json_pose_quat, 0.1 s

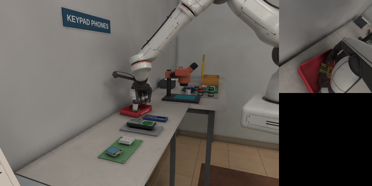R 677 179 765, 6 4 -100, 57 -82 0, 17, tips 24 39 155, 25 91 157, 9 63 89, -15 60 80, -31 59 73. Base. Camera 53 887 1070, 63 -75 -21, -77 -64 -2
{"arm": {"position": [0.677, 0.179, 0.765], "rotation": [0.012, -0.953, -0.301, -0.036], "gripper": 0.017, "thumb": [0.024, 0.039, 0.155], "index": [0.025, 0.091, 0.157], "middle": [0.009, 0.063, 0.089], "ring": [-0.015, 0.060, 0.080], "little": [-0.031, 0.059, 0.073]}, "base": [0.000, 0.000, 0.000]}

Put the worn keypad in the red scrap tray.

{"arm": {"position": [0.676, 0.179, 0.762], "rotation": [0.012, -0.953, -0.301, -0.037], "gripper": 0.019, "thumb": [0.024, 0.037, 0.155], "index": [0.025, 0.092, 0.157], "middle": [0.010, 0.064, 0.089], "ring": [-0.014, 0.060, 0.080], "little": [-0.030, 0.059, 0.073]}}
